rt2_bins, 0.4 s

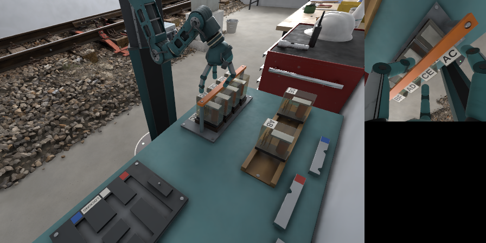R 359 285 204, -2 3 -100, -55 -84 -1, 93, tips 0 -31 153, 70 40 152, -46 26 152. Base. Camera 1000 89 589, -75 5 -66, 12 99 -6

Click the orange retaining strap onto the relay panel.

0 102 153 130 125 124 172 95 128 128 128 128 128 128 128 128 128 128 128 128
